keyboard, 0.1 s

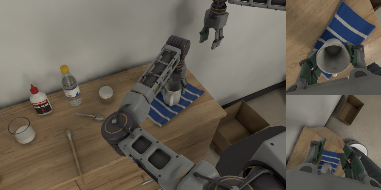R 305 649 910, -1 100 0, 67 0 -74, 55. L 128 771 723, 0 100 0, 100 0 7, 76. Camera 1707, -1 75 66, 100 1 0

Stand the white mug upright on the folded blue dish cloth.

L> w1 x16
